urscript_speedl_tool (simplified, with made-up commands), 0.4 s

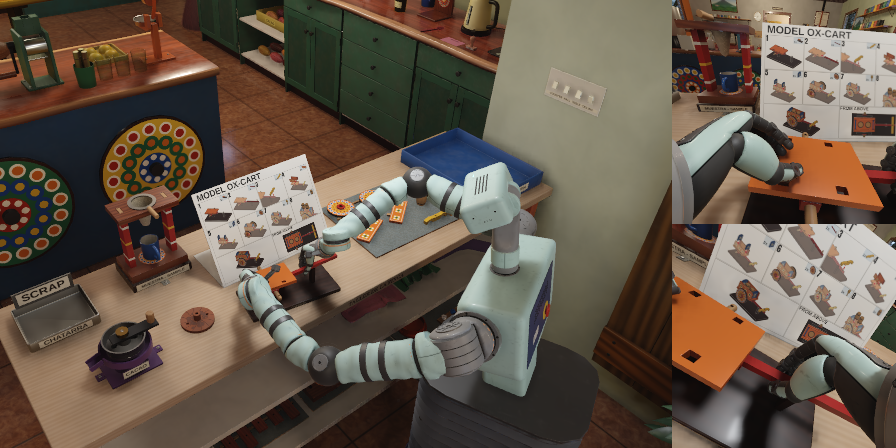R -48 1214 1378, -23 96 -15, -43 4 90, 7, tips 13 31 105, 18 50 105, 3 50 105. L -171 1182 1296, 41 66 63, 83 1 -55, 20, tips 13 -23 105, 18 -55 105, 4 -56 105. Base. Camera 2088, 2 60 80, 100 -4 0

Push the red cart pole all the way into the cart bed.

right: speedl(in_tool([-0.015, 0.004, -0.012, 0.04, 0.00, 0.03]), a=5)
right: rq_move(255)
right: set_thumb([0.000, 0.000, 0.000])
right: set_index([0.000, 0.000, 0.000])
right: set_middle([0.000, 0.000, 0.000])
left: speedl(in_tool([0.000, 0.000, 0.000, 0.00, 0.00, 0.00]), a=5)
left: rq_move(181)
left: set_thumb([0.000, 0.000, 0.000])
left: set_index([0.000, 0.000, 0.000])
left: set_middle([-0.004, 0.000, 0.001])
set_base([0.000, 0.000, 0.000])
